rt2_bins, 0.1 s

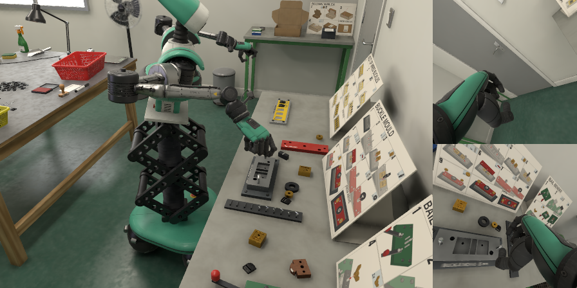R 304 -549 121, 5 -6 -100, 73 -68 8, 20, tips 17 22 107, 17 71 107, 7 43 74, -10 40 66, -21 39 59. L 442 469 128, 37 24 -90, -92 -4 -39, 14, tips 17 -27 106, 17 -67 108, 6 -44 74, -10 -40 66, -21 -39 60. Base. Camera 90 -1481 731, 7 86 -51, 100 -8 -1

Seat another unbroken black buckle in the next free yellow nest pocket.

0 128 128 128 128 128 128 201 128 128 128 128 128 128 128 128 128 128 128 128 128 128 128 128 128 128 128 128 128 218 128 128 128 128 128 128 128 128 128 128 128 128 128 128 128 127 122 130
